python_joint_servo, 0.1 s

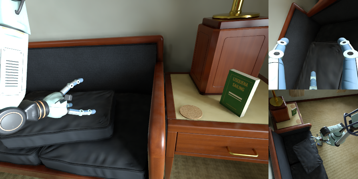R joints -53 57 142 -153 97 1, 293 309 646, 83 42 -37, -31 -20 -93, 142, tips 0 -82 147, 71 41 147, -71 41 147. Torso joints 92. Camera 228 -232 966, 46 72 -52, 81 -58 -8
arm.servo_j([-0.921, 0.996, 2.484, -2.663, 1.696, 0.015])
arm.gripper.move(0.142)
arm.move_thumb(0.000, -0.082, 0.147)
arm.move_index(0.071, 0.041, 0.147)
arm.move_middle(-0.071, 0.041, 0.147)
torso.move(0.092)

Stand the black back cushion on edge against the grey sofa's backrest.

arm.servo_j([-1.018, 1.075, 2.500, -2.663, 1.732, 0.029])
arm.move_index(0.070, 0.040, 0.147)
arm.move_middle(-0.071, 0.042, 0.147)
